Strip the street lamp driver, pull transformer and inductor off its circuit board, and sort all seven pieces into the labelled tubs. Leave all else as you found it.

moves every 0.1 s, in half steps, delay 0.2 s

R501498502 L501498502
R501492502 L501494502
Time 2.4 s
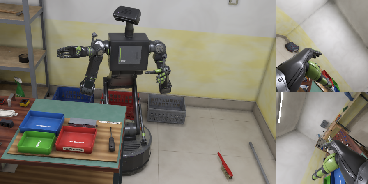C530 R415696686469488406405501531096t515488623i521606624m504606625r487607622l472604602e439776725 L544732701420489441440515579096t515512623i521394624m504394625r487393622l472396602e577804792

R501480502e500482500 L501480502e500482500
R501464502e499466503 L501462502e499464503
R499450503e500454500 L499450503e500454500
R500444504e503448492 L499446503e500454491
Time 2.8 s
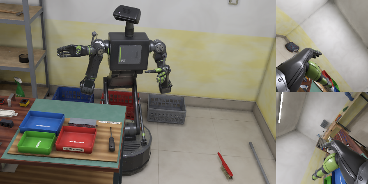C530 R415693686469488406405501531096t515488623i521606624m504606625r487607622l472604602e439775724 L544729701420489441440515579096t515512623i521394624m504394625r487393622l472396602e577803791

R502448504e502450495 L501448502e500456491
R501454502e500456500 L501452502e499458498
R501456502e498458501 L501456502e500458500
R499460503e499464503 L500460504e501460506
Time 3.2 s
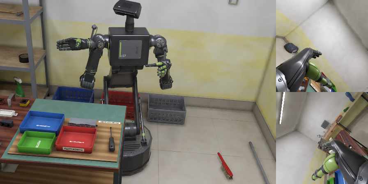C530 R415682686469488406405501531096t515488623i521606624m504606625r487607622l472604602e439764723 L544719701420489441440515579096t515512623i521394624m504394625r487393622l472396602e577793790

R500474504e498476510 L502474504e501466517
R502490504
hold
L499500503
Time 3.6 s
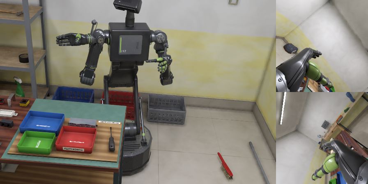C530 R415675686469488406405501531096t515488623i521606624m504606625r487607622l472604602e439756724 L544712701420489441440515579096t515512623i521394624m504394625r487393622l472396602e577784791

hold
hold
L501498502
L497500497500502496500
L487508490502504488500e510494489
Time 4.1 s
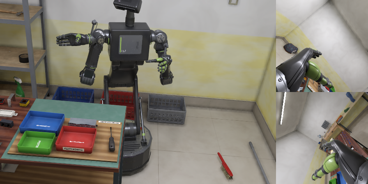C530 R415676686469488406405501531096t515488623i521606624m504606625r487607622l472604602e439756725 L543712701420489441440515579096t515512623i521394624m504394625r487393622l472396602e577784792

L478516484502506480500e514492481
L470524476502510469500e523488473
L464532472502514460500e533480466
L462542467504516453500e540474461
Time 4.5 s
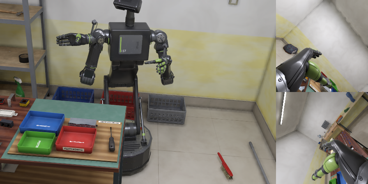C530 R415676686469488406405501531096t515488623i521606624m504606625r487607622l472604602e439756725 L541715699418496443444519580096t515512623i521394624m504394625r487393622l472396602e579783790

L464550463502520445500e545468457
L471558463502522438500e547462453
L481568462499524433500e551454452
L496574460500526428500e556446452
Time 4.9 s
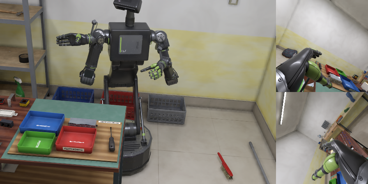C530 R415676686469488406405501531096t515488623i521606624m504606625r487607622l472604602e439756725 L533725691415526454463534587096t515512623i521394624m504394625r487393622l472396602e587778782

L514574461499526426500e556438454
L534572463499528426500e556432458
L557568465499528426500
L577558467500528430500
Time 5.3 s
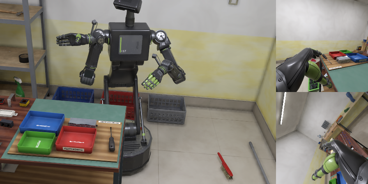C530 R415676686469488406405501531096t515488623i521606624m504606625r487607622l472604602e439756725 L533744682436571471506543590096t515512623i521394624m504394625r487393622l472396602e601763770

L595546472500528435500e551422476
L605534476501528441500e548424486
L612522482502526449500e542428491
L614510488502522455500e538434497
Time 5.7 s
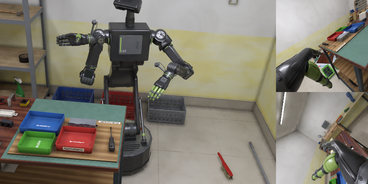C530 R415676686469488406405501531096t515488623i521606624m504606625r487607622l472604602e439756725 L549756676468593480540532586096t515512623i521394624m504394625r487393622l472396602e609751765

L612500493501520462500e533438501
L606492498501518467500e528444503
L594488501501516473500e522454506
L580488503502512480500e518462505
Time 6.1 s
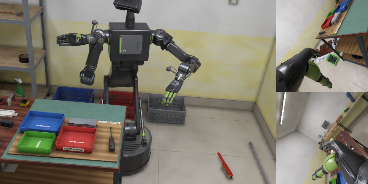C530 R416675686469488406405501531096t515488623i521606624m504606625r487607622l472604602e439756725 L577759673500599485564511576096t515512623i521394624m504394625r487393622l472396602e619734765

L563486503500508485500e513472505
L545488504500506489500e510476502
L528492505501504493500
L512494503501502497500
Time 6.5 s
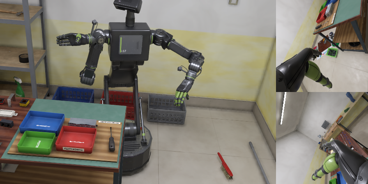C530 R416675686469488406405501531096t515488623i521606624m504606625r487607622l472604602e439756725 L593757673513598485571502570096t515512623i521394624m504394625r487393622l472396602e622727767

hold
hold
hold
hold
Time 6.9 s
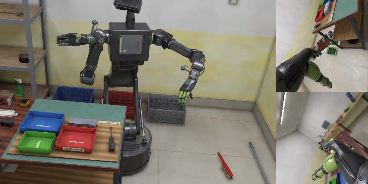C530 R416675686469488406405501531096t515488623i521606624m504606625r487607622l472604602e439756725 L596756674514598485572500569096t515512623i521394624m504394625r487393622l472396602e623726767

hold
hold
L497496503
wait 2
L499496503
R500498500500498500500
R510494493502494504500
R528488479505488511500e497496497
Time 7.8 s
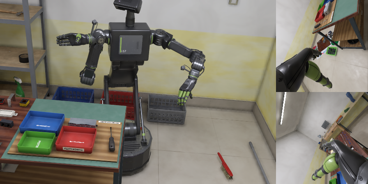C530 R416675686469488406405501531096t515488623i521606624m504606625r487607622l472604602e439756725 L596756674514598485572500569096t515512623i521394624m504394625r487393622l472396602e623726767

R550482465505480517500e492492497
R572480454508470525500e491490495
R594482444513462529500e492488492
R614488440515458535500e490484491
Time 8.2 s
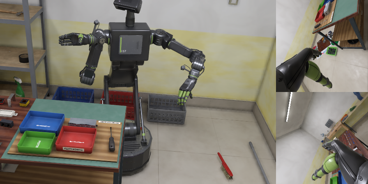C530 R422673681478489403403493523096t515488623i521606624m504606625r487607622l472604602e438755724 L596756674514598485572500569096t515512623i521394624m504394625r487393622l472396602e623726767

R635496439517452540500e487482490
R654510442520446546500e486482488
R668528449521442550500e484480489
R674550460524438551500e483478490
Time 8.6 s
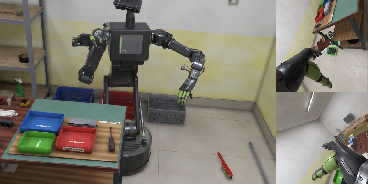C530 R447671668509498400406468492096t515488623i521606624m504606625r487607622l472604602e436752722 L596756674514598485572500569096t515512623i521394624m504394625r487393622l472396602e623726767

R674570475529436551500e480472489
R668592491530438550500e478474490
R652610504531440547500e481474491
R634626518535440546500e482476493
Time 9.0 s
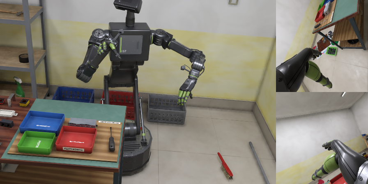C530 R486682659546526415436443448096t515488623i521606624m504606625r487607622l472604602e434747719 L596756674514598485572500569096t515512623i521394624m504394625r487393622l472396602e623726767

R613634530538444542500e480474493
R589634540539448535500e480472493
R565630544539454531500e478474494
R545624548540460526500e481476495
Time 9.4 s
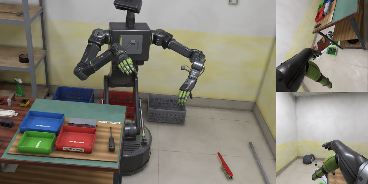C530 R519713664561565454490449414096t515488623i521606624m504606625r487607622l472604602e429740717 L596756674514598485572500569096t515512623i521394624m504394625r487393622l472396602e623726767

R527610547538466523500e483478496
R515596546536472517500e486480497
R505580541532478514500e488482498
R500564535526484510500e490484498
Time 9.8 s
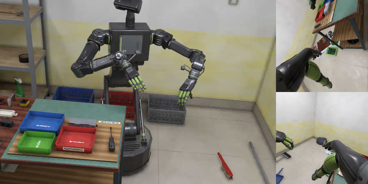C530 R528737674556582488520473406096t515488623i521606624m504606625r487607622l472604602e426736717 L596756674514598485572500569096t515512623i521394624m504394625r487393622l472396602e623726767

R497550528523488508500e493488499
R493536520518492505500e493490499
R496520515511496504500e497494499
R497510508505498502500e502500499
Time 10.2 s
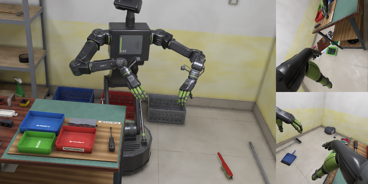C530 R529753682548587512533495406096t515488623i521606624m504606625r487607622l472604602e424733716 L596756674514598485572500569096t515512623i521394624m504394625r487393622l472396602e623726767

hold
hold
hold
hold
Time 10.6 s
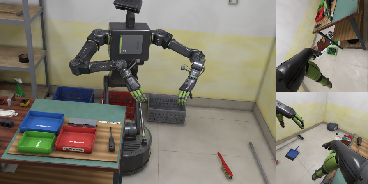C530 R528755683547587518535500406096t515488623i521606624m504606625r487607622l472604602e423732716 L596756674514598485572500569096t515512623i521394624m504394625r487393622l472396602e623726767

hold
R497496503
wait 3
B502498498
B507493492
R496498500 B516485483
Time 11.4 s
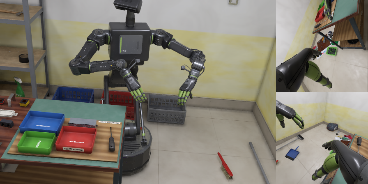C530 R528755684547587518535500406096t515488623i521606624m504606625r487607622l472604602e423732716 L596756674514598485572500569096t515512623i521394624m504394625r487393622l472396602e623726767

R492500497 B525477473
B533469464
B538463457
B543458452
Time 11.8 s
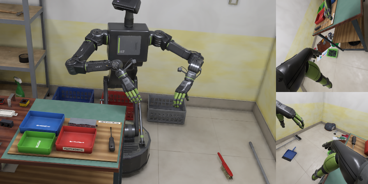C530 R518755677547587515531500405096t515488623i521606624m504606625r487607622l472604602e414732713 L586756664513598484575501566096t515512623i521394624m504394625r487393622l472396602e616726754

B546455449
B547453448
B545454449
B544457451
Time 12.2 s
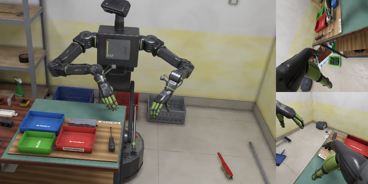C530 R485755654549587509517500402096t515488623i521606624m504606625r487607622l472604602e388732706 L550756632511598483584500555096t515512623i521394624m504394625r487393622l472396602e593726718

B540461455
B535466461
B528473469
B520481478
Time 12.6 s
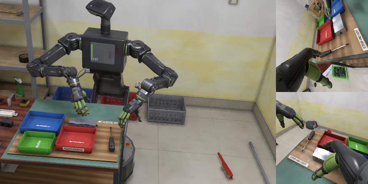C530 R443755635550587501501500400096t515488623i521606624m504606625r487607622l472604602e353732702 L504756603509598482591500541096t515512623i521394624m504394625r487393622l472396602e558726679

B511490487
hold
hold
hold
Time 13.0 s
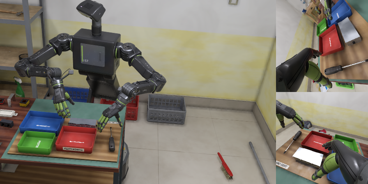C530 R427755630550586498496500400096t515488623i521606624m504606625r487607622l472604602e344732702 L486756595508598481594499535096t515512623i521394624m504394625r487393622l472396602e549726670

hold
hold
hold
hold
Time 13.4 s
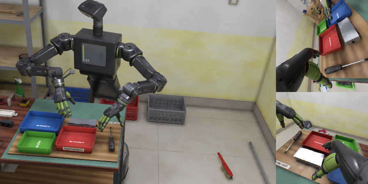C530 R429755631550587498496500400096t515488623i521606624m504606625r487607622l472604602e345732702 L488756595507598481594500535096t515512623i521394624m504394625r487393622l472396602e548726670

hold
hold
hold
hold
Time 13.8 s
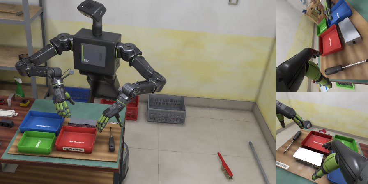C530 R428755631550587498496500400096t515488623i521606624m504606625r487607622l472604602e345732702 L487756595507598481594500535096t515512623i521394624m504394625r487393622l472396602e548726670

Li501500500r500507501l500501500
Li502500500m501500500r500533498l502518507
Lm502500500r502561474l505549500
Li502500500r502555453l507563475
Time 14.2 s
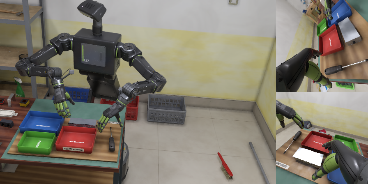C530 R428755631550587498496500400096t515488623i521606624m504606625r487607622l472604602e345732702 L487756595507598481594500535096t515512623i522394624m504394625r487398622l472397603e548726670

Lr504531452l505544455
Lr502506471l503516461
Lr500501491l501501482
Lr500500494l501499493
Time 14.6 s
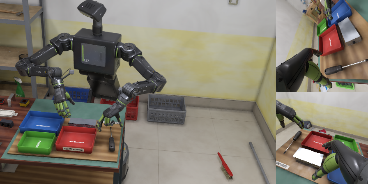C530 R428755631550587498496500400096t515488623i521606624m504606625r487607622l472604602e345732702 L487756595507598481594500535096t515512623i524395624m506394625r490460572l478462568e548726670

Rm500499500 Ll501500495
Ri498500500m500488501r500494501l500499501 Lr500500498l500499497
Ri496500500m500457488r500467498l502482507 Lr500500499
Ri495500500m501442464r502438474l505451500
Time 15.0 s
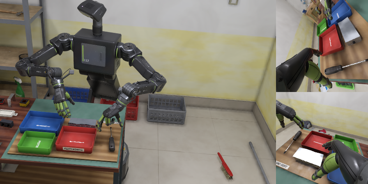C530 R428755631550587498496500400096t515488623i521606624m504606625r487607622l472604602e345732702 L487756595507598481594500535096t515512623i524395624m506394625r490460566l479461560e548726670

Rm502456455r502444453l507437474
Ri498500500m502480465r503469452l505456454
Rm501495485r501493472l503484459
Rm500498493
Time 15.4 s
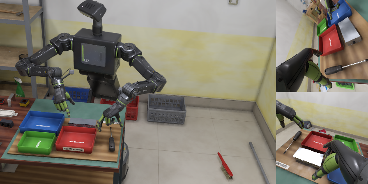C530 R428755631550587498496500400073t515488623i516604624m505546587r490542587l477544592e345732702 L487756595507598481594500535096t515512623i524395624m506394625r490460566l478461560e548726670

Rm500499495l501500496
R501500502t500510501i500490501r500501496l500500497 L500500500502502499500t500490501i500514501m500511500
R504506498500500504500t500512501i500489501 L501508497507506501500t500488501i500515501m500512500
R506510498501498506500t500514501i500486501 L503514497510510502500t500487501i500513500m500512500
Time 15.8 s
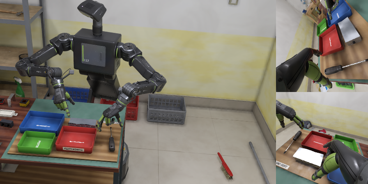C530 R428755631550587498496500400071t515488623i516605624m506543575r490539570l479538562e345732702 L487756595507598481594500535096t515512623i524395624m506394625r490460566l478461560e548726670

R507512497501498506500t500511501i500489501m500500499r500500498 L505516496510510502500t500488500i500511500m500512500
R506512498501500506500t500504500i500495500m500501500r500500499 L505514496510510502500t500487500i500510500m500512500
R506510498499500507500t500515500i500486500m500500499r500500499l501500499 L504514494512510502500t500489500i500505500m500511500
R506510498499498507500t500500499i500502500m500500501r501500500l501500500 L504514494512512502500t500495500i500504500m500505500
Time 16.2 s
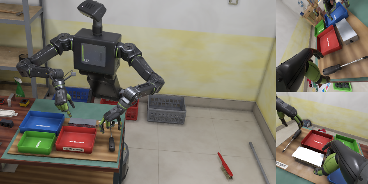C530 R430758629546589499496500400046t515505625i516587626m506543574r490540566l478539559e347733700 L488760593504599488596499528064t515493624i524416626m506413625r490460566l478461560e544727667

R507510497501498506500t500498500 L502514495511512504500t500498500
R507510495501500506500 L503514497511510504500t501485498i499510499m500507498r500500498l501500498
R507510497499500507500 L505514496512510502500t500496500i500503500m500503500r500500499l500500499
R506512498499500507500r499500500 L505514496512510502500t500502500i500498500m501500500r500500501
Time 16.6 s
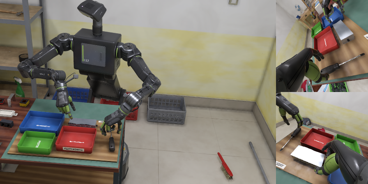C530 R431761628542591499497500400044t515506625i516588626m506543574r491540566l479539559e349733698 L489763592501600496598500520053t515487624i524420626m506418625r490460566l478461560e540727665

R505512496501498506500 L502514495512510502500l500500501
R504508498501498506500 L501510497507508501500m500498500r500500501
Ri499500500
R499498503 L502500504500502500500
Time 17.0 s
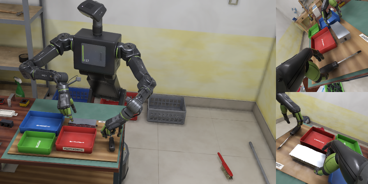C530 R432764627536593500498500400047t515505625i516589626m506543575r490540566l479539559e352733696 L490767591499600505599500512051t515486624i524420625m507420625r490460566l479461560e531726661

hold
L499496503
hold
R498506501 L498510501
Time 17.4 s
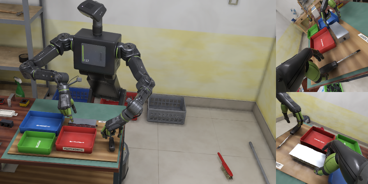C530 R432764627536593499498500400047t515505625i515589626m506543575r490540566l479539559e352733696 L490767591499600505599501511052t515487624i524420625m506420625r490460566l479461560e531726660

R500520500 L500536500501498497500
R501530502 L500552500
R502532504 L498548501
R500528504 L499536503
